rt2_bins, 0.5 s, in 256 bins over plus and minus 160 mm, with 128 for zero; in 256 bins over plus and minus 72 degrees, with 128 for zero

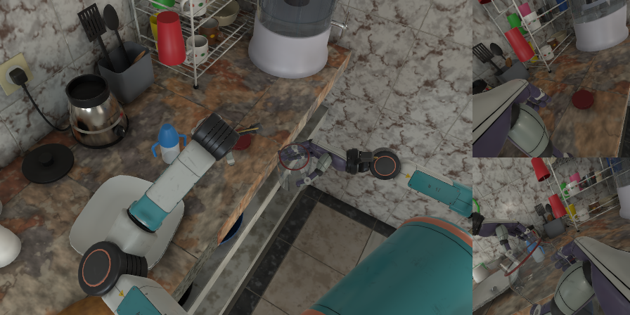R 532 -42 113, -18 91 -38, 96 24 11, 75, tips 15 3 123, 21 96 121, 4 90 123, -12 92 120, -28 89 104. L 612 118 144, 9 -23 -97, -98 -17 -5, 89, tips 15 5 122, 21 -99 121, 4 -100 123, -12 -100 120, -27 -96 101. Camera 3 248 886, 60 -16 -79, -22 -97 4

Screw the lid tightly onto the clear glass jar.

0 105 106 116 144 143 130 92 128 128 128 128 128 128 128 128 128 128 128 128 128 132 127 203 79 89 147 135 98 11 128 128 128 128 128 128 128 128 128 128 128 128 128 128 128
